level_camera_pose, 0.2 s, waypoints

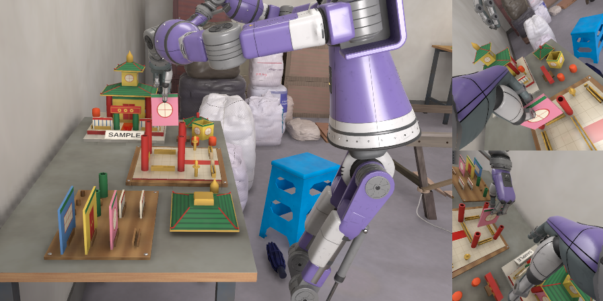R -115 238 1685, 0 100 0, -82 0 -57, 96, tips 15 -12 123, 21 106 124, 4 106 125, -13 107 122. L -175 349 1474, 1 100 0, 11 0 -99, 0, tips 15 -38 124, 23 -53 126, 5 -53 125, -10 -42 56. Base. Camera 1346, 2 33 94, 100 -5 0
R471560671500600500418500443096t500500500i500500500m500500500r500500500 L456587619501600500511500401000t500500500i500500500m500500500r500500500 B500500500

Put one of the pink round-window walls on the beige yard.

R471559671500600500418499443096 L456601621500600500508500400000t501487495i499508497m500506497r500501500
